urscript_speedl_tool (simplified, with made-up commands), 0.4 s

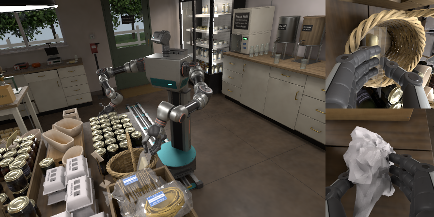R -578 796 1472, -63 69 -37, -50 0 86, 54, tips 0 -49 145, 23 23 147, 0 23 146, -23 26 147. L -127 649 840, -47 82 -32, -80 -55 -25, 0, tips 0 8 145, 23 -7 146, 0 -8 146, -23 -9 146. Base. Camera 830, -3 44 90, 100 8 0

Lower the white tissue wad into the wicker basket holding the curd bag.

right: speedl(in_tool([0.000, 0.000, 0.000, 0.00, 0.00, 0.00]), a=5)
right: rq_move(175)
right: set_thumb([0.000, 0.000, 0.000])
right: set_index([0.000, 0.000, 0.000])
right: set_middle([0.000, 0.000, 0.000])
right: set_ring([0.000, 0.000, 0.000])
left: speedl(in_tool([0.001, 0.000, -0.001, 0.00, 0.00, 0.00]), a=5)
left: rq_move(254)
left: set_thumb([0.000, 0.019, 0.010])
left: set_index([0.000, -0.009, 0.004])
left: set_middle([0.000, -0.010, 0.003])
left: set_ring([0.000, -0.011, 0.003])
set_base([0.000, 0.000, 0.000])
